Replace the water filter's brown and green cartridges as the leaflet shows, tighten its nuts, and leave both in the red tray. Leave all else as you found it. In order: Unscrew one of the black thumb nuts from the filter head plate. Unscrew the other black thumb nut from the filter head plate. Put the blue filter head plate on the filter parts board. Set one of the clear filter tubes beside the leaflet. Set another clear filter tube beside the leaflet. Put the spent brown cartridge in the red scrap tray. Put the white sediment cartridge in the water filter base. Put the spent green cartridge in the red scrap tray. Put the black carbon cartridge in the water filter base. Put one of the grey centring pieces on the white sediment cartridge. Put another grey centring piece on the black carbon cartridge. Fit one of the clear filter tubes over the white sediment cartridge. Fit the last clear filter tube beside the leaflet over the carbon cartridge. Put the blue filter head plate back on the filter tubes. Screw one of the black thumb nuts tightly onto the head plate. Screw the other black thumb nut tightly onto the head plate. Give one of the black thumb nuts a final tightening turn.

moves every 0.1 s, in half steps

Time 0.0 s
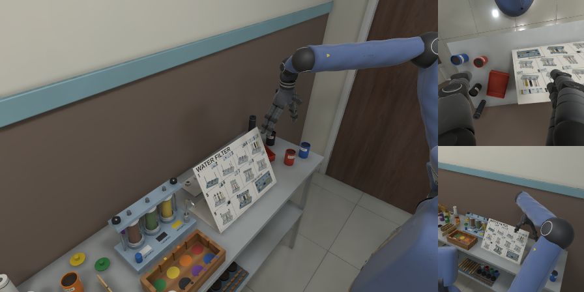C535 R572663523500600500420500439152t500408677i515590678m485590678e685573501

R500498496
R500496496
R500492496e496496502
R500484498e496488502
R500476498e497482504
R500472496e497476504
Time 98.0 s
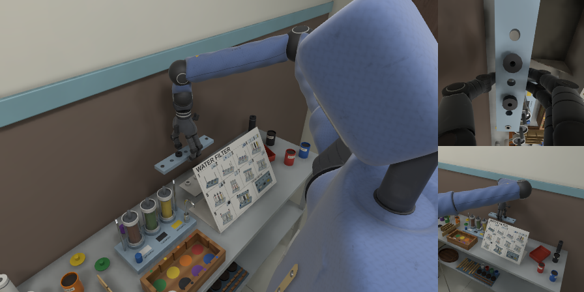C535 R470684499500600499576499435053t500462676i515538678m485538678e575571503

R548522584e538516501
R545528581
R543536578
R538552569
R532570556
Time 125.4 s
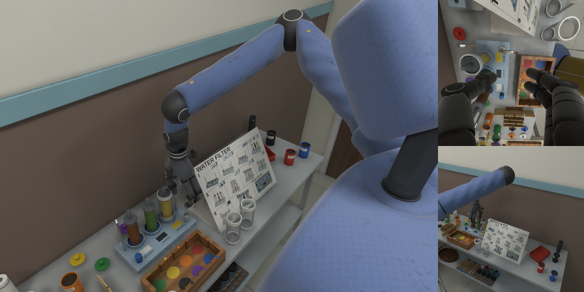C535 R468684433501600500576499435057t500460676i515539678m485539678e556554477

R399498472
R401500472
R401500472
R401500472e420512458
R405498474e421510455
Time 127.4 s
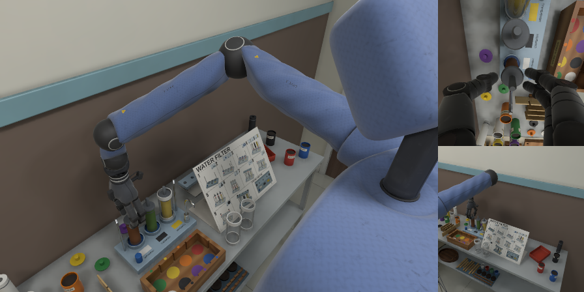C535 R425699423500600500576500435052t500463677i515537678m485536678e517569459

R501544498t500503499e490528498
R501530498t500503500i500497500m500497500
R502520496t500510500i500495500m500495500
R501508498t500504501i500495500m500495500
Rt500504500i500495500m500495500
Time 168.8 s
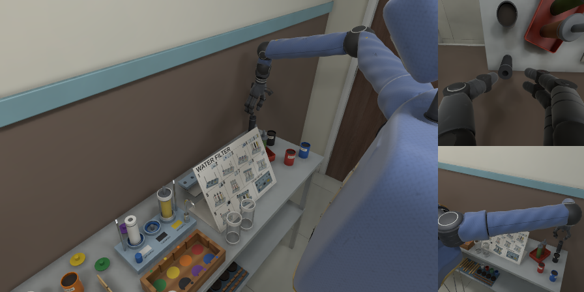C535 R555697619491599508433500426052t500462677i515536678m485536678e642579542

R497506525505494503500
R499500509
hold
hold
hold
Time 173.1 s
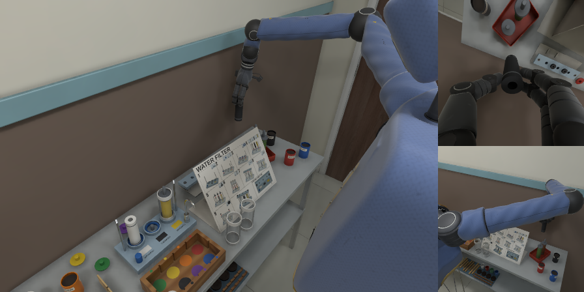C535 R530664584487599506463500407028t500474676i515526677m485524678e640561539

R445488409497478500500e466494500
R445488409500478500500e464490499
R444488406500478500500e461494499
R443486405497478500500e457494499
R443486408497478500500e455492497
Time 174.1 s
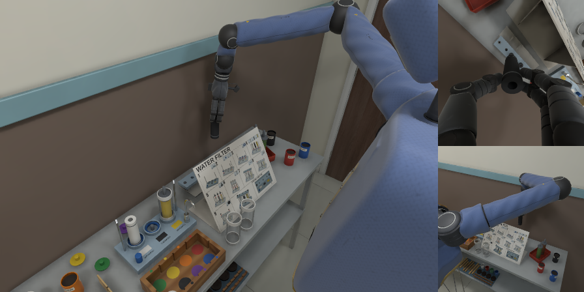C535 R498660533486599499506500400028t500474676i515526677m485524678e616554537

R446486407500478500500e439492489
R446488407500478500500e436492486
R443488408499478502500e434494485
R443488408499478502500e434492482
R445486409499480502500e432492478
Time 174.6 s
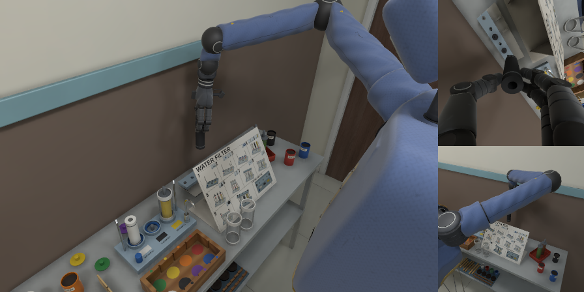C535 R482657508487599497527500404028t500474676i515526677m485524678e598550532

R445486409500480500500e430494477
R445486409500478500500e428494473
R443488408499478502500e428492470
R444490406497478500500
R446488407500478500500
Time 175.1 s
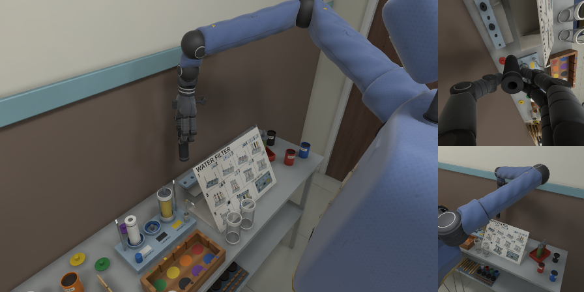C535 R467655484488599493546500411028t500474676i515526677m485524678e577547524

R445488409500478500500
R443486408499478502500e427494458
R445488409499478502500e429492454
R445488409499478502500e429494452
R445488409500478500500
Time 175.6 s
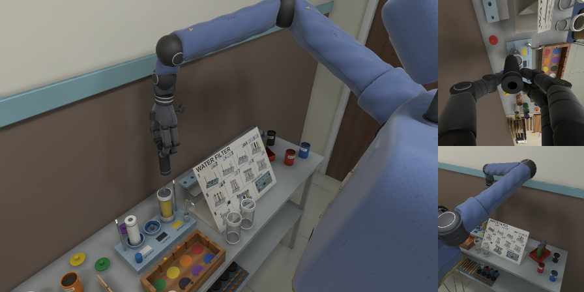C535 R451653460490599491563500423028t500474676i515526677m485524678e557544511

R445492409500480500500
R450508415499482502500
R458528428499484502500
R472554450500488503500e452530471
R483578468500492503500
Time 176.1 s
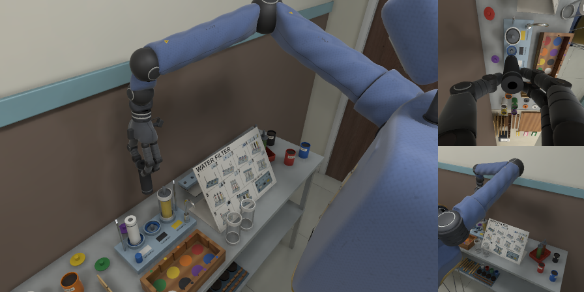C535 R439659440491599490575500434028t500474676i515526677m485524678e540547498

R494594484
R500602493
R501602498
R501598496
R501584496e483556500
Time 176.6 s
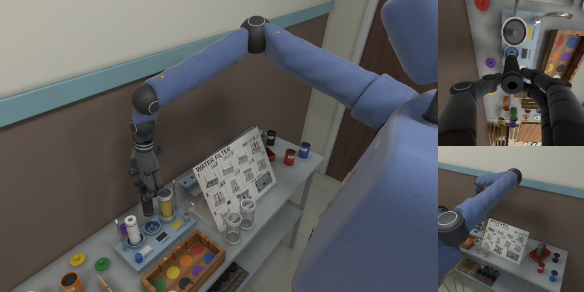C535 R438686438491599489576500435028t500474676i515526677m485524678e534565499

R502564497e487540498
R502542497
R502526497
R500510497500500500500
hold
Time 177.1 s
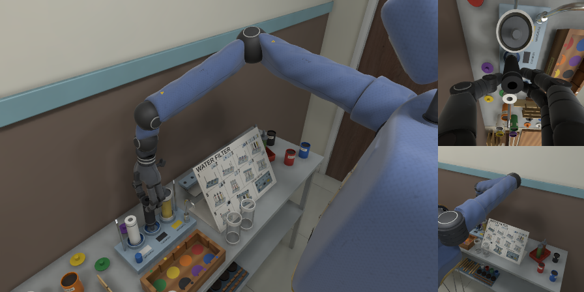C535 R438698438491599489576500435028t500474676i515526677m485524678e532571499

hold
R501496496
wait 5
R501498498
hold
hold
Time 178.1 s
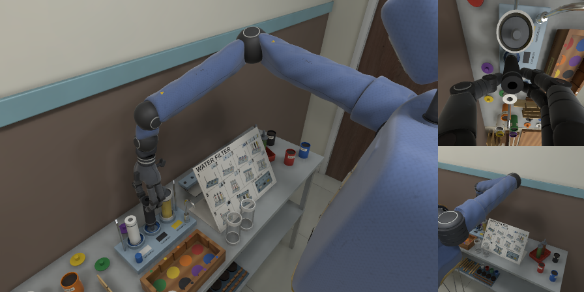C535 R438698438491599489576500435028t500474676i515526677m485524678e532571499

hold
R501498496
R502500497
R502504497
R502506497
R501508498
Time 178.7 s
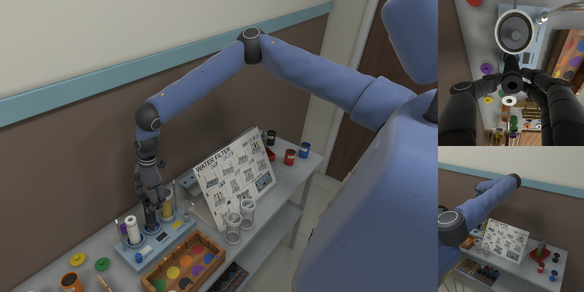C535 R438699438491599489576500435028t500474676i515526677m485524678e532572499

R501508498
R500508497
R500508497
R500508497
R501508498
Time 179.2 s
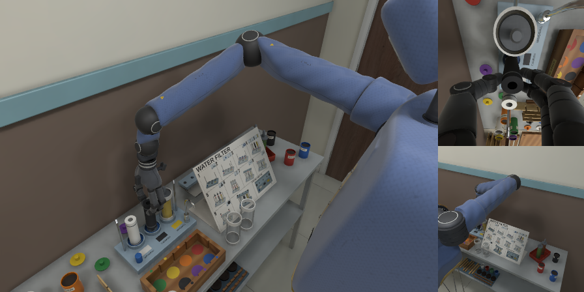C535 R438702438491599489576500435028t500474676i515526677m485524678e531574499

R502508497
R502508497
R500508497
R500508497
R500508497
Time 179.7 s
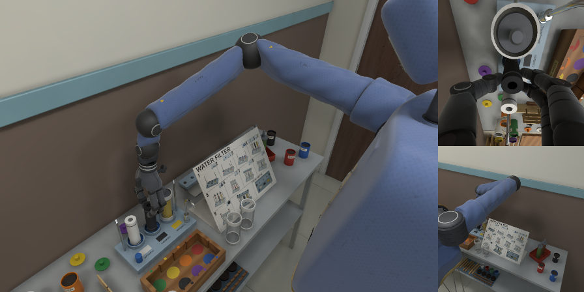C535 R438705438491599489576500435028t500474676i515526677m485524678e531576499

R501508498
R501508498
R501508496
R501508496
R500508497
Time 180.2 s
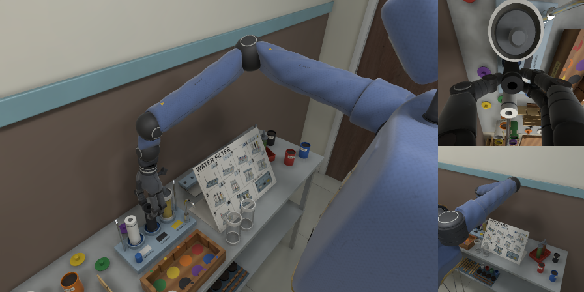C535 R438708438491599489576500435028t500474676i515526677m485524677e531578499

R500496497
R502496497
hold
hold
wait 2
R500496497t500506498i500494498m500494498
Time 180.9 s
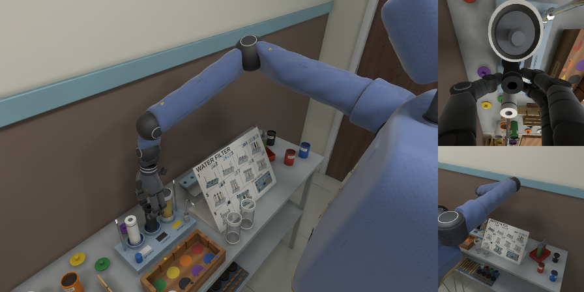C535 R438707438491599489576500435028t500474676i515526677m485524677e531578499

R500494497t500502500i500498500m500498500
R500492497t500499500i500501500m500501500
R501490498t500498500i500503500m500503500
R502488497t500497500i500504500m500504500
R501482496t500496500i500505500m500505500
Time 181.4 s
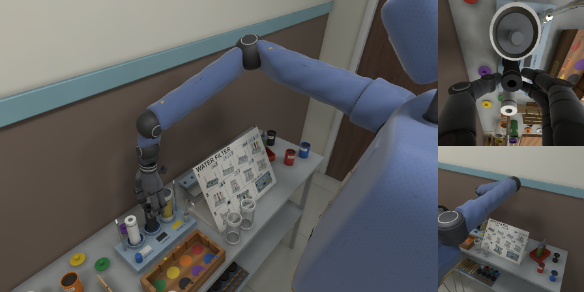C535 R438706438491599489576500435035t500471676i515529677m485528678e531577500

R500466497t500491500i500508500m500510500
R500444497t500491500
R501420498
R503404500m500503500e514442500
R512398511501506498500e524434505
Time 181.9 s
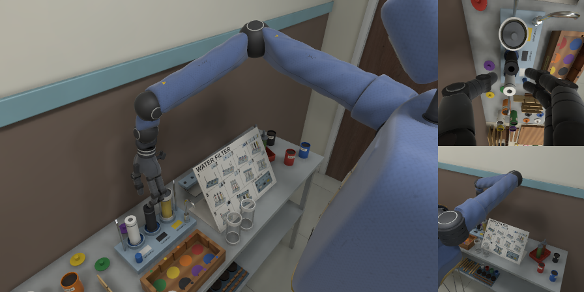C535 R439686439491599489576500435053t500461676i515537677m485537678e534567500

R520400524501512498500t500499500i500502500m500502500
R536418543501518498500
R550438560501524498500
R562464571501528496500
R566482576501530496500e567492548
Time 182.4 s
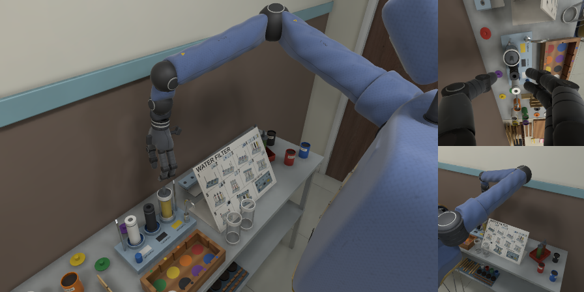C535 R452670454490599492560500420055t500461676i515538677m485538678e550555510

R565492578502532497500e570496547
R565494578502532497500e571500546
R567498578501532496500e571508546
R567496578501532496500e573506542
R569496579502534497500e575504539
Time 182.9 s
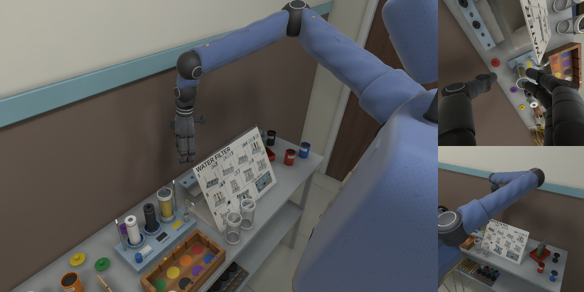C535 R468669475490599496536500407055t500461676i515538677m485539678e571554523

R567496578502532497500
R566496579501532496500
R566498579501532496500
R566496579501532496500e571500524
R567496578501532496500e568470512
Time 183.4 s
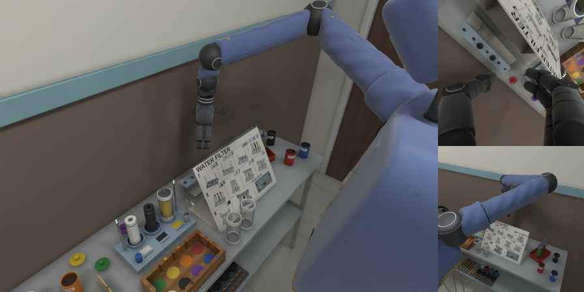C535 R488668500492600499502499400055t500461676i515538677m485539678e592556532

R566494576502532497500e569472510
R566494576502532497500e570496516
R568496580501532496500e573510518
R568496580500532497500e570512516
R566496579500534497500e570510513
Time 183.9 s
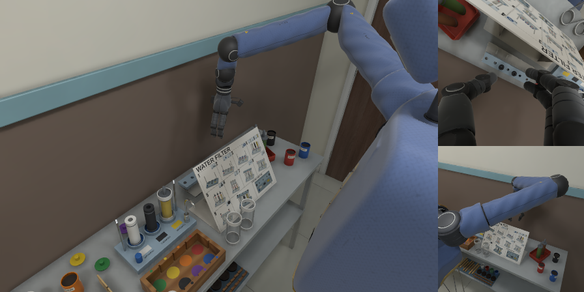C535 R507668522494600501472499404055t500461676i515538677m485539678e613553536

R566496579501534496500
R566496579501532496500
R565494578501532496500
R567494578500532497500e558512505
R567494578501532498500e555510502
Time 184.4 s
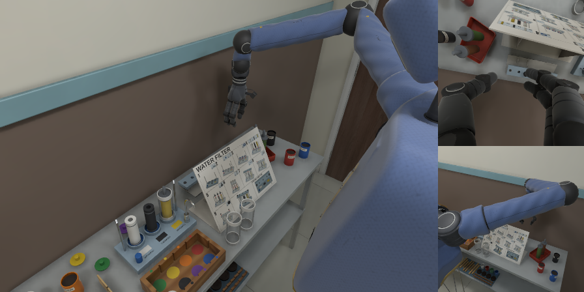C535 R526668545497600501444499417055t500461676i515538677m485539678e631556538

R569494579502532497500e552514503
R566496579500532497500e548516502
R566498579500532497500e543516501
R567500578500532497500e539516501
R564512575500532497500
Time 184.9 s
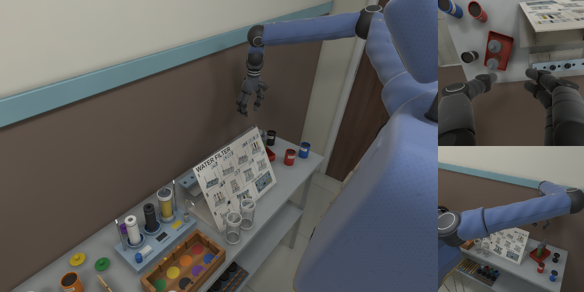C535 R544668567499600500421499438055t500461676i515538677m485539678e646559538

R559530572500530497500
R550556558501524498500
R537574541501518498500
R521574522501510498500e497536508
R510562507503504500500e491524506
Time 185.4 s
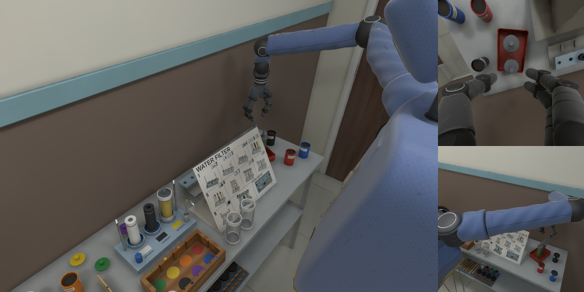C535 R554685580501600498412500453055t500461676i515538677m485539678e650569540

R504542498
R501524496
R501510496
hold
hold
hold
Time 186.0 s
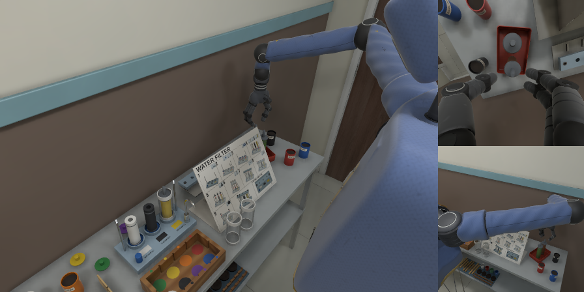C535 R555691580500600500412500453055t500461676i515538677m485539678e650571540

hold
hold
hold
R500494497
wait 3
R501518496
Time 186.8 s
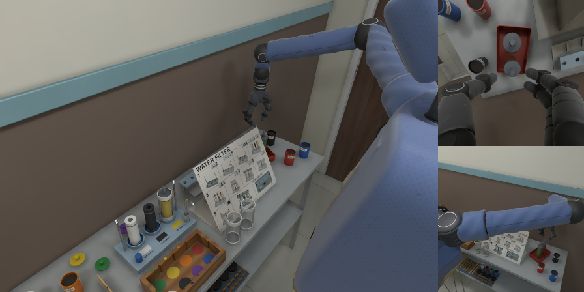C535 R554691580500600500412500453055t500461676i515538677m485539678e649571540

R501540496t500502500i500498500m500498500
R500554497t500503500i500499500
R498554496t500501500i500498500
R501546496t500502500m500498500
R501532496t500503500i500498500m500497500e490516503
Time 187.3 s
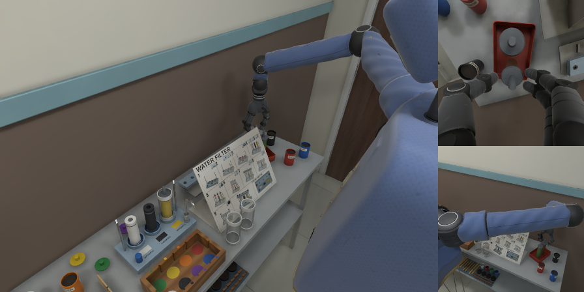C535 R554705580501600499412500453051t500463676i515536677m485536678e647577541

R501516496t500504500i500496500m500495500e492506501
R501504496t500504500
Rt500504500i500496500m500496500
R500496497t500504500i500496500m500496500
Rt500499500i500496501m500501500
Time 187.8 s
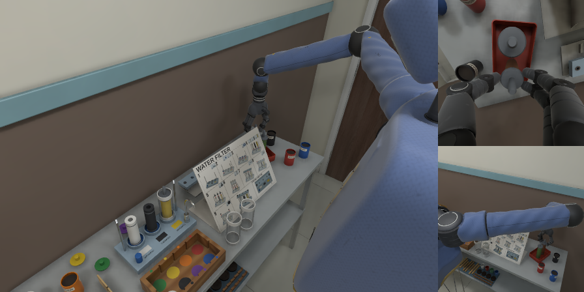C535 R554707580500600500412500453042t500467677i515531678m485532678e646578542

R500498497t500501500i500501501m500499500
Rt500504499i500499500m500497499
Rt500509498i500497499m500494499
Rt500510497i500494498m500493498
R501498498
Ri500494498m500492498
Rt500508498
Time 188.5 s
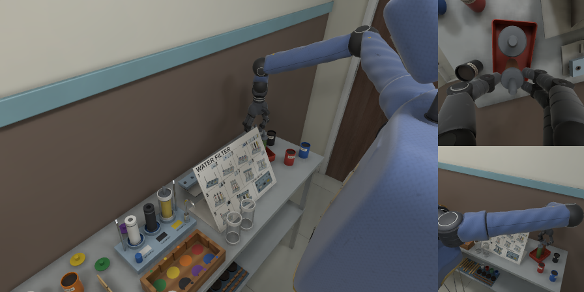C535 R554707580500600500412500453040t500469676i515531678m485532678e646578542

Rm500492499
Ri500494499
R501482496
R501458496
R500428497
R500406497
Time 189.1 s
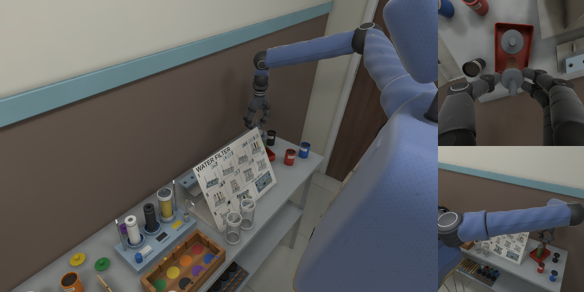C535 R554697580500600500412500453040t500469676i515531678m485532678e649575541

R496396492e505460493
R489392485500496500500e497456493
R477398471500490500500e487456493
R460412452498484499500
R446434434500478497500
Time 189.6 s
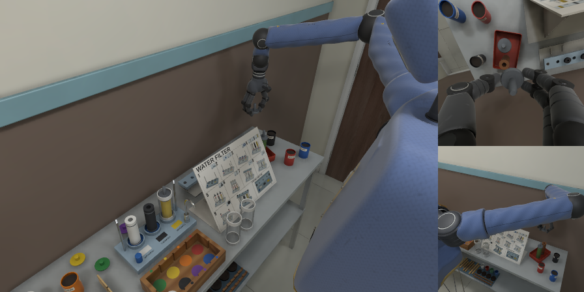C535 R548671573499600500416500445040t500469676i515531678m485532678e650563539

R437460423500474497500e449460496
R432480417498472499500e439452493
R431490414500470500500e439468496
R432496412500470500500e440484499
R432496412497470500500e438488497
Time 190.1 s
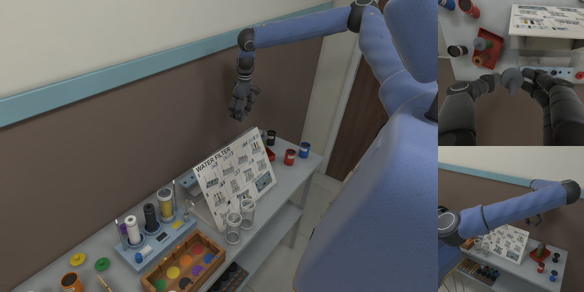C535 R532668553500600501432501427040t500469676i515531678m485532678e635553537

R432496412497470500500
R432498412499470502500
R430498413499472502500e430496494
R431498414500472500500e424490490
R431496414500470500500e425490488
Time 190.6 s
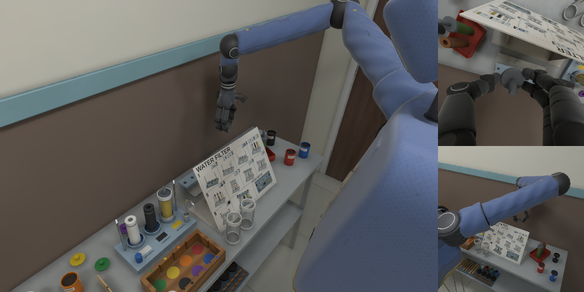C535 R511668528501600501457501409040t500469676i515531678m485532678e615549535

R432496412499470502500e426494487
R432498412499470502500e426496484
R434498414499472502500e425496481
R431498414499472502500e420496477
R431496414499470502500e418496474
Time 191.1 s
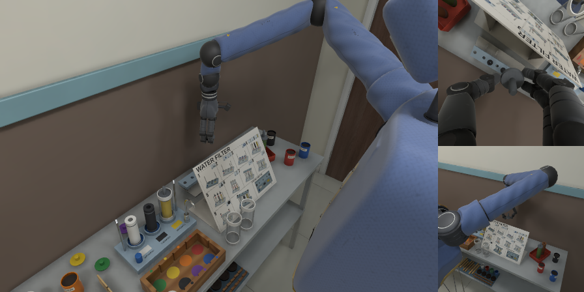C535 R492668505500600500484500401040t500469676i515531678m485532678e593546529

R432498412500470500500e418498471
R432496412500470500500e417500468
R431496414499470502500e420500465
R433498415499472502500e420500460
R434498414499472502500e420502457
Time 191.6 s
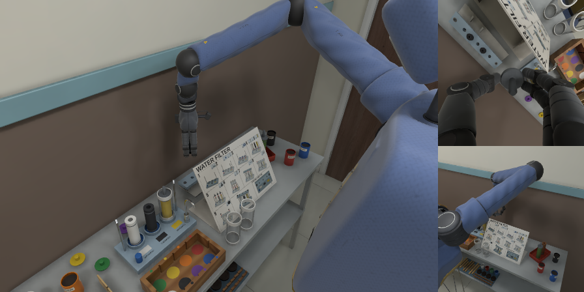C535 R473668482500600500512500401040t500469676i515531678m485532678e570544519

R432498412500470500500e419502455
R432498412500470500500e418502449
R431498414499472502500e422502447
R431498414499470502500e425502444
R434498414499470502500e425502439
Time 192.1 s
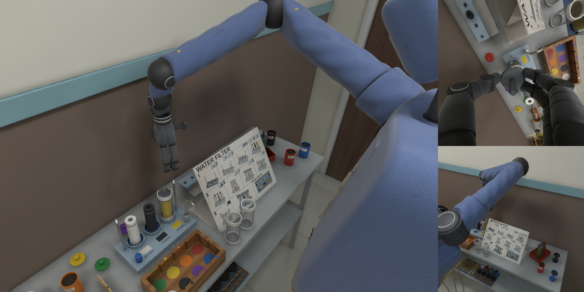C535 R456668461501600500537500407040t500469676i515531678m485532678e548543504

R432498412500472503500
R431496414500472503500
R434498414500470500500
R434500414500470500500
R434512416500472503500
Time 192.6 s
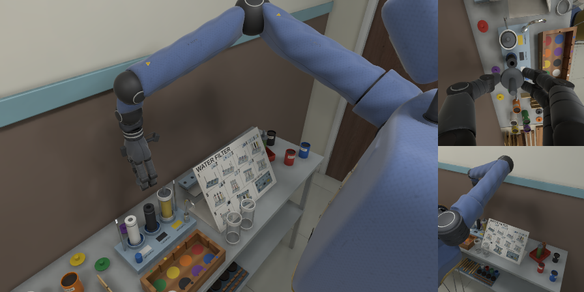C535 R437669438501600500561499421040t500469676i515531678m485532678e528544484

R437528420500472503500
R447550430499476502500
R461572445499482502500
R476582465500490503500
R490576483500496503500
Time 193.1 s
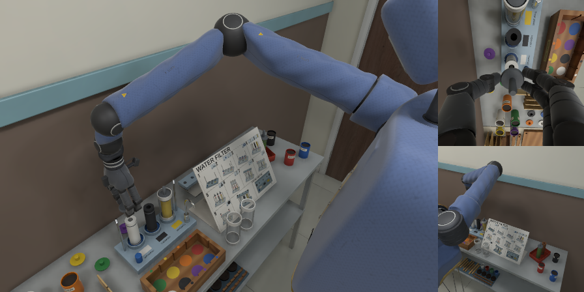C535 R424686422501600500576499435040t500469676i515531678m485532678e514556469

R497556493500498503500
R501536498
R503518500
R503506500
hold
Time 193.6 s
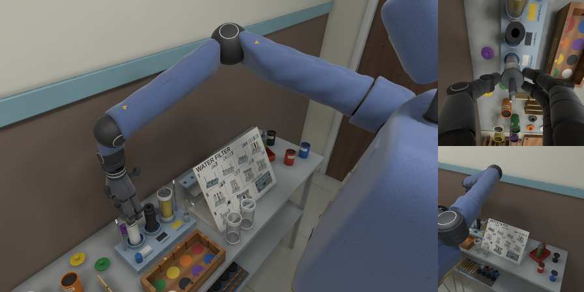C535 R423694422500600500576500435040t500469676i515531678m485532678e512562469

Rt500507499i500493498m500492498
hold
hold
hold
hold
R503496500
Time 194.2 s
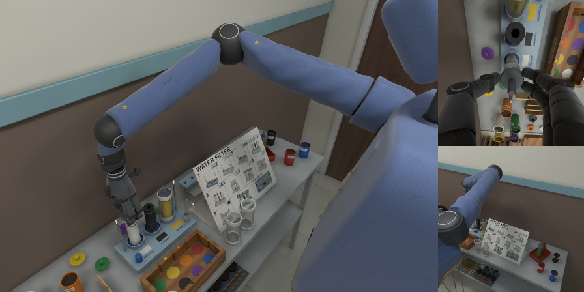C535 R424694422500600500576500435040t500468677i515530677m485531678e512562469

hold
hold
hold
R503500500
R504502501
R506504502
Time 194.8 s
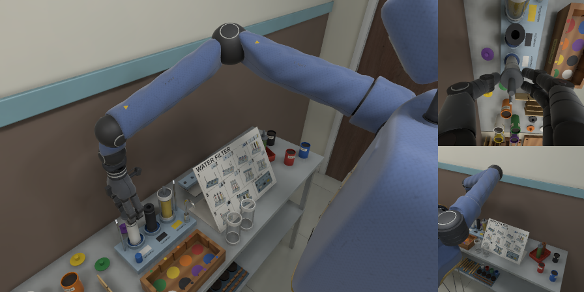C535 R424694422500600500576500435040t500468677i515530677m485531678e512562470

R506506502
R504506501
R504504501
R504504501
R504506498
